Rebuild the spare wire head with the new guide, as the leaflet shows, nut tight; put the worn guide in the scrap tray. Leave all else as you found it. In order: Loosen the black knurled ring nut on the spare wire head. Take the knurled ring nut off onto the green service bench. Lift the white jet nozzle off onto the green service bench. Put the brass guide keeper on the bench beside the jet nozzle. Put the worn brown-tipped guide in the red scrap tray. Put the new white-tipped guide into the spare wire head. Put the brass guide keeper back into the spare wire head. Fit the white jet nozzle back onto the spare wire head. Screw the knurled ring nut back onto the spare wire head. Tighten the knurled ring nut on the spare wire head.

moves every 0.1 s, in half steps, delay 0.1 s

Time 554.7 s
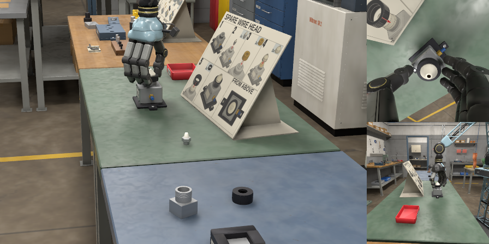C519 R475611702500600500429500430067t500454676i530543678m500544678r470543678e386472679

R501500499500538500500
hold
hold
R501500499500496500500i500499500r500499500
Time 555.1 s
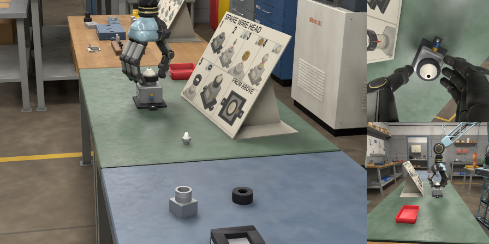C519 R475611702500600500418500443067t500454676i530543678m500544678r470543678e385473681

R500500500500492500500t500504500i500496500m500496500r500496500
R500500500500492500500t500507500i500492500m500492500r500492500
R500500500500494500500t500511500i500489500m500489500r500490500
R500500500500496500500t500504500i500499500m500499500r500499500
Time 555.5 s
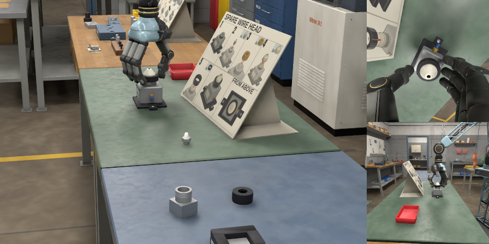C519 R475611702500600500421500439057t500459676i530537678m500539678r470537678e385473680

R500500500500494500500t500506499i500498499m500497499r500498499
R500500500500484500500t500515496i500494498m500492498r500494498
R500500500500472500500t500526491i500486496m500485496r500486496
R499498499500444500500t500527491i500486497m500484497r500486497
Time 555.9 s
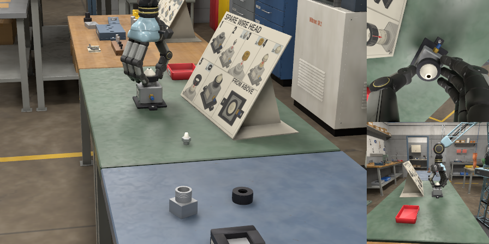C519 R475611702500600500427500432051t500464675i530533677m500538678r470533677e386472679

R497498497500418500500t500528490i500486497m500478495r500486497
R496498496500408500500t500527491m500475495
R496498496500406500500
R499498496500404500500t500525492i500490498r500499500
